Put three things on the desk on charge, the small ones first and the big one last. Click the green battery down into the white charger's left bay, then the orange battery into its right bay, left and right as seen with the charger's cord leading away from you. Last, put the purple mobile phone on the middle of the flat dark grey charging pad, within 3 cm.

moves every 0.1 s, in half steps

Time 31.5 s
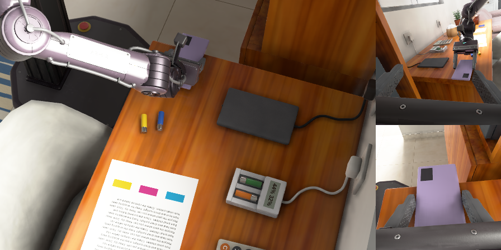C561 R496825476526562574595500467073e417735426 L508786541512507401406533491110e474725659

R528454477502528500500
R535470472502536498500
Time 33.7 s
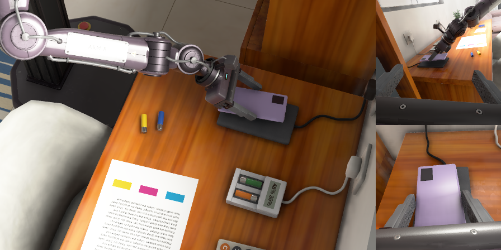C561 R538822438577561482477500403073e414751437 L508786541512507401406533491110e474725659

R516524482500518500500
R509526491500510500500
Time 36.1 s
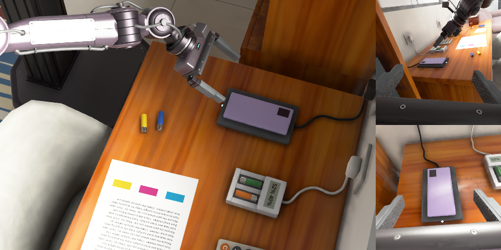C561 R521801442575562475468500405110e398739427 L508786541512507401406533491110e474725659

hold
hold
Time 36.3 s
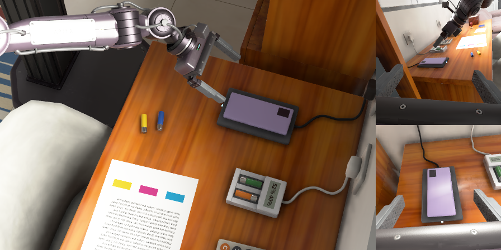C561 R521801442575562475468500405110e398739427 L508786541512507401406533491110e474725659

hold
hold
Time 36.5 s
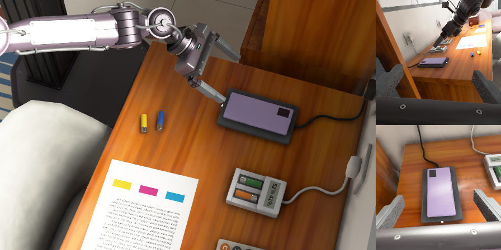C561 R521801442575562475468500405110e398739427 L508786541512507401406533491110e474725659

hold
hold
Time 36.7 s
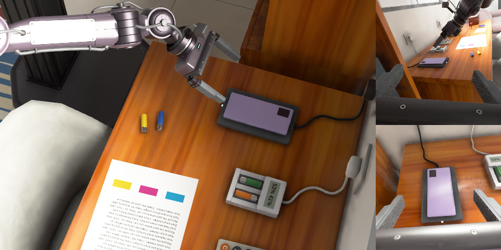C561 R521801442575562475468500405110e398739427 L508786541512507401406533491110e474725659

hold
hold
hold
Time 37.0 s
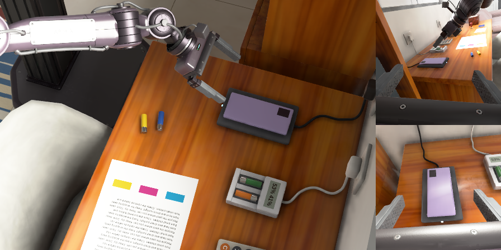C561 R521801442575562475468500405110e398739427 L508786541512507401406533491110e474725659

hold
hold
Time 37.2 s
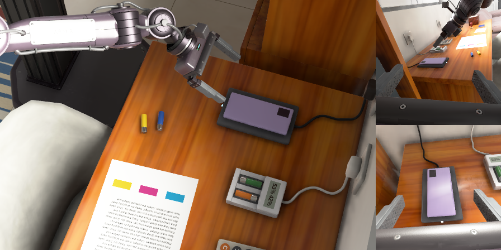C561 R521801442575562475468500405110e398739427 L508786541512507401406533491110e474725659

hold
hold
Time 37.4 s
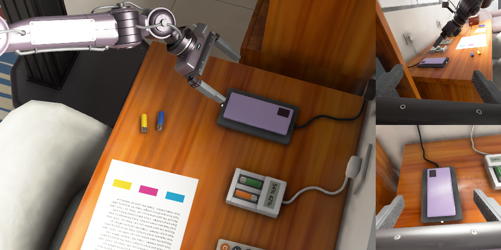C561 R521801442575562475468500405110e398739427 L508786541512507401406533491110e474725659

done
